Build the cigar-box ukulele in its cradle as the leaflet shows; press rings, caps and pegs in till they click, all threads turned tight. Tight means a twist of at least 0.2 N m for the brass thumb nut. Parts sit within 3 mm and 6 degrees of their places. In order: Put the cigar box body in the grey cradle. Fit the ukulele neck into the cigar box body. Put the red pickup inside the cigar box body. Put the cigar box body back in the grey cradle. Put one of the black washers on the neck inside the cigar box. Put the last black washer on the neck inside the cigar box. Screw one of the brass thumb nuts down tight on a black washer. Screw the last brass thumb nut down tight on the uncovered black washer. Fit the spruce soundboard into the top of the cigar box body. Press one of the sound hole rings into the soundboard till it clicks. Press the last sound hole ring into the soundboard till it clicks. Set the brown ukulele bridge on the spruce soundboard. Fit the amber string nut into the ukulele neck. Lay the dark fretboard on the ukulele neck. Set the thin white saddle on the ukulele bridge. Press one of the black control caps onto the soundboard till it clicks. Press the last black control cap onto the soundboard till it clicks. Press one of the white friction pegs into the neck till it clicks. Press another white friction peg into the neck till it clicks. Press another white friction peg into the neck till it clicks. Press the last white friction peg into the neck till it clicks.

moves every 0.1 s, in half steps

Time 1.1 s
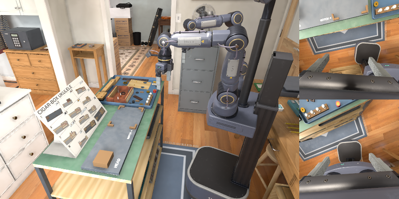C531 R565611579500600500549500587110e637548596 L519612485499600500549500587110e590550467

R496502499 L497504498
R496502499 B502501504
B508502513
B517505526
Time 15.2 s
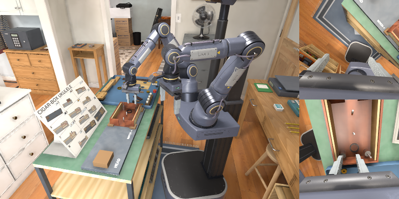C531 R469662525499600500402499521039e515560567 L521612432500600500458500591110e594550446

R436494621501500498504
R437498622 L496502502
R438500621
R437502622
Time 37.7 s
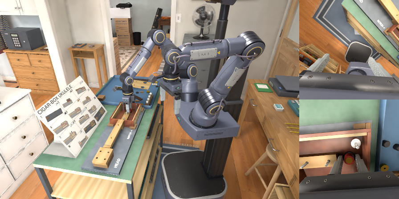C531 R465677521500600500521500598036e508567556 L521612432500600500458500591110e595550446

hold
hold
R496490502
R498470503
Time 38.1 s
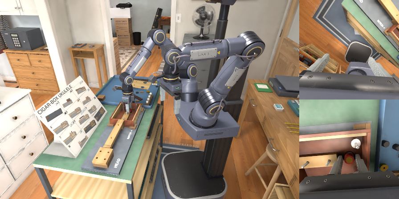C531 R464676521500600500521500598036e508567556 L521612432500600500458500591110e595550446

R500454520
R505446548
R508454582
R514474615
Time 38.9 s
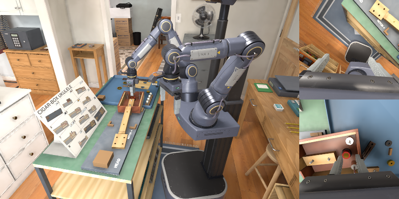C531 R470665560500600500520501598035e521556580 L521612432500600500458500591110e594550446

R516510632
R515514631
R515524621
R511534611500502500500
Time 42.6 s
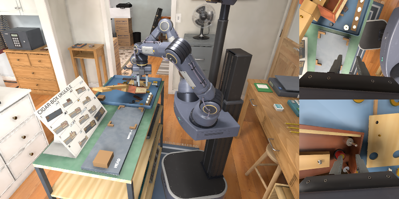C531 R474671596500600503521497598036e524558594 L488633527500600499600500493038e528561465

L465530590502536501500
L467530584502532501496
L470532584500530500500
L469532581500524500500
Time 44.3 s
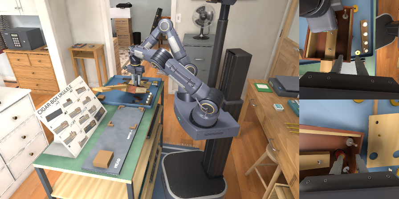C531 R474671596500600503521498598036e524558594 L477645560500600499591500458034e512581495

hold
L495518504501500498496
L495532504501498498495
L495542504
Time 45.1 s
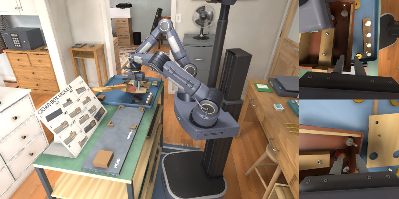C531 R474671596500600503521497598036e524558594 L477657559500600500591500458026e509584495

L497530505
L497520505
hold
hold
L494504505500500500474
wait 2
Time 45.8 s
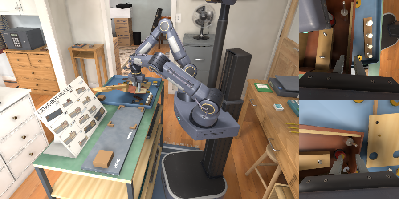C531 R474671596500600503521498598036e524558594 L477660559500600500591500458026e508585495

L495502504
hold
hold
hold
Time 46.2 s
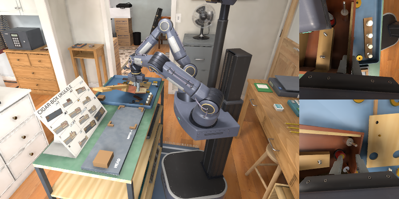C531 R474671596500600502521498598036e524558594 L477660559499600500591501458012e508585495

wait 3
R501530496
R501524496
R501518496
R501510496
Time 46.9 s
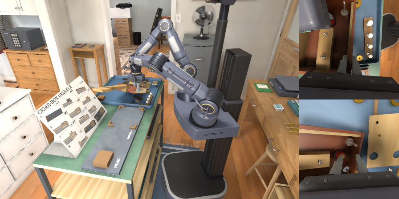C531 R474670596500600502521498598036e524558594 L476660559500600500591500458012e508585494

R500504497
R500498497 L497500505
R500492497 L497496505
R498490499 L497492505
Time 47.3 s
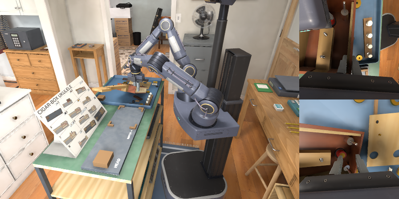C531 R474669595500600500521500598036e526557594 L476659559501600500591499458012e509585495

R497490500 L496488502
R497490500 L495486504
hold
R496502502 L497496505
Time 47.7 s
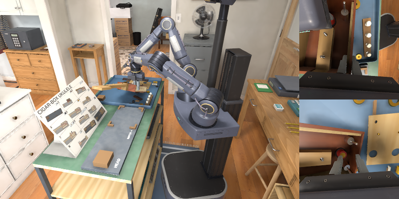C531 R474667595499600500521500598036e528556595 L477657559501600500591499458012e509584495

L495500504
L495500504
hold
L495502504500500503500
hold
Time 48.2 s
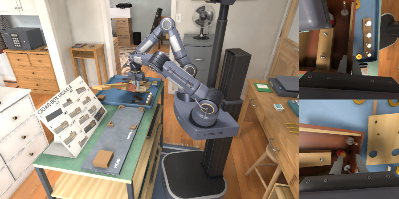C531 R474667595500600500521500598036e528556595 L477657559500600500591500458012e509584494

R496506502
hold
hold
hold
R498488503
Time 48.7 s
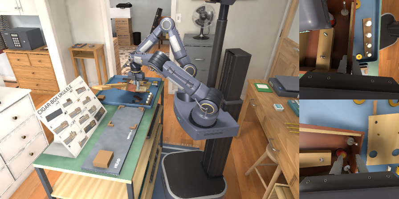C531 R474667595500600500521500598036e528556595 L477657559500600500591500458012e509584494

R498468503
R499446509
R501432516 L495498504
R503428527 L495488504
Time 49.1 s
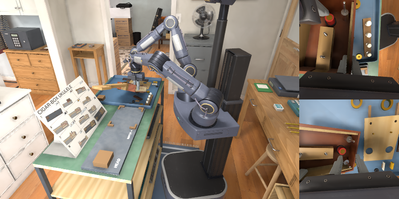C531 R475654597499600500521500598036e538553596 L476657559500600500591500458012e509584494

R504434535 L496478502502500501500
R502450531 L497476488504498501500
R501466523 L495482469507494500500
R499486512 L492492453510492500500
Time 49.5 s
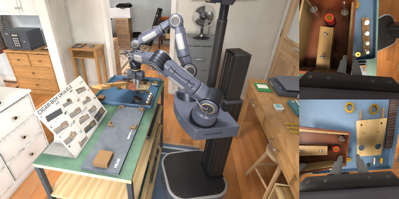C531 R476644602499600500521501598036e542552597 L477653556500600502592501460012e510581490

R498496506 L492500443511490498500
L493504434512490497500
L493504434512490497500
L494506432512490497500
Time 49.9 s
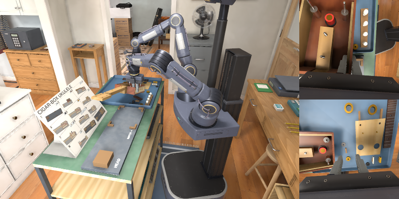C531 R476643603500600500521500598036e542552597 L476653542502599512594502467012e511576474

L495510435512492497500
L494512437512492497500
L493512438511494498500
L494512439511494498500
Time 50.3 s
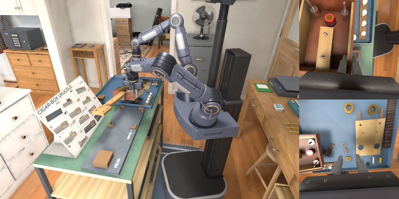C531 R476643603500600500521500598036e542552597 L476655529504598521596502472012e513574459

L494512439511494498500e529492418
L493514441510496497500e529496422
L493516444510496497500e531496429
L494516447511496498500e534494431
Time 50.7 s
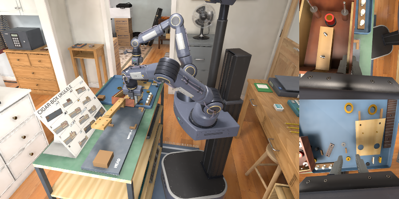C531 R476643603500600500521500598036e542552597 L476658516506596528597501475012e516576446

L494514447511498498500e536494435
L494516447511498498500
L496518448508498499500
L494516447508498499500
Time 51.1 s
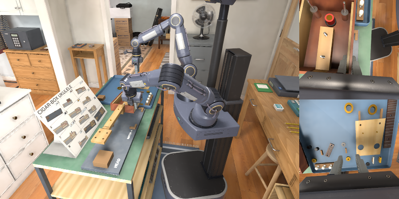C531 R476643603500600500521500598036e542551597 L476661504508593536597501477012e519578435

L494516447510498500500
L493516451511498498500
L495516452510498497500
L495512462506498499500
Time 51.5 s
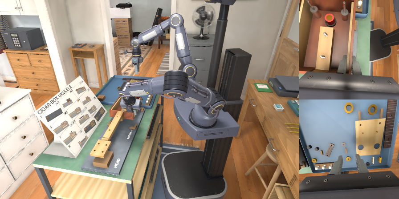C531 R476643603500600500521500598036e542551597 L475665492510590543598500478012e523582425

L494508474504498501500
L495504489
L495502497
hold
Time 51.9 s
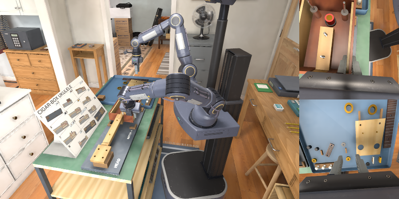C531 R476643603499600500521500598036e542551597 L475666489510589544598500479012e524582424

L496500502502500501500
R496504502
L496502502
L496508502
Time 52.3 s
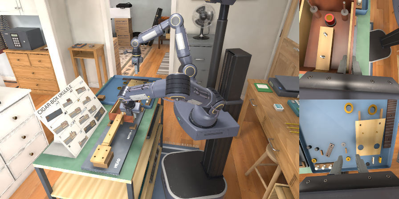C531 R476643603500600500521500598036e542552597 L475666490510589545598500479012e524583424

L498512503
L498516503502500501500
L498516503
L496516502
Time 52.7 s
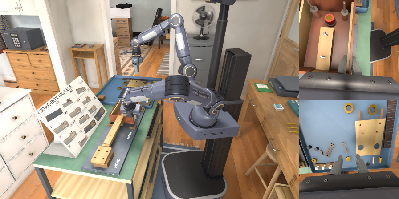C531 R476643603499600500521500598036e542552597 L475669490509589545598500479012e523584424

L496516502
L496518502
L496516502
L496510502
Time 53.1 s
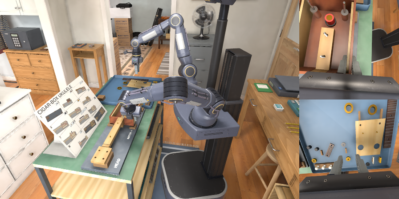C531 R476643603500600500521500598036e542552597 L475672490509589545598500479012e522585424

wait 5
L497500500
hold
hold
hold
L498502503
L498504503
L498506503
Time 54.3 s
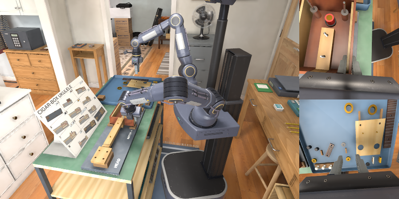C531 R476643603500600500521500598036e542552597 L476672490509589545598500479012e522586423

L496506502
L496506502
L497506500
L497508500
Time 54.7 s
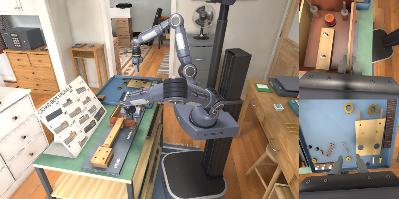C531 R476643603499600500521500598036e542552597 L476673490509589545598501479012e522586423

L496510502
L496512502
L498512503
L498512503
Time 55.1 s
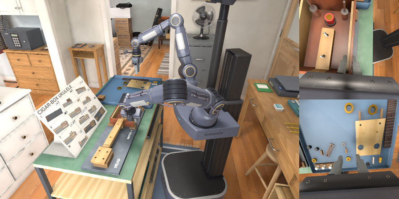C531 R476643603499600500521500598036e542552597 L476675490509588546598501479012e521587422

R498504503 L498500503500500500500
hold
hold
hold
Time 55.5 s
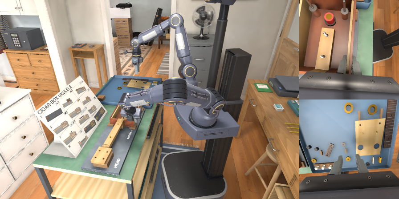C531 R476643603499600500521500598036e542552597 L476675490509588546598500479012e521587423

R496504502
hold
hold
L496502502499502502500
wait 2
L497504500497500500500
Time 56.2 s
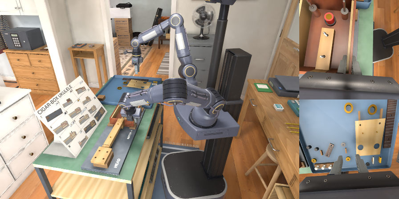C531 R476643603499600500521500598036e542552597 L476675490509589545598501479012e521587423

L497506500496500502500
hold
L498508503496502502500
L498510503
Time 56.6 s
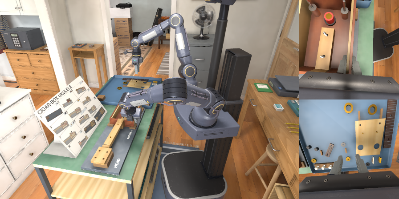C531 R476643603499600500521500598036e542552597 L476675489509589544598501479012e521587423

L498510503
R498504503 L498502503500500500500
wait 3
R496504502
hold
L496502502499502502500
hold
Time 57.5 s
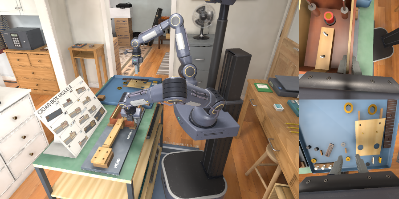C531 R476643603499600500521500598036e542552597 L476675489509589544598501479012e521586424

L497502500499500502500
hold
hold
L495502504500498500500
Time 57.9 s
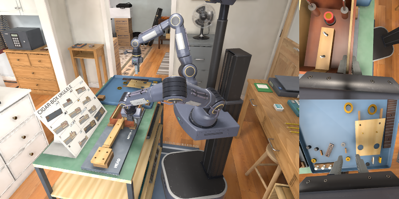C531 R476644603500600500521500598036e542552597 L476675489509590542598500479012e521586424

hold
L496500502503500500500
L497502500
L497502500503502500500
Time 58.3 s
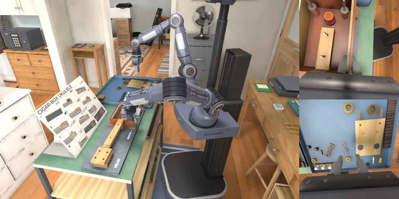C531 R476643603499600500521500598036e542552597 L476675489509590543598500479012e521586424

L497502500502502501500
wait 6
L496502502
L496504502500500500500
L495506504499500502500
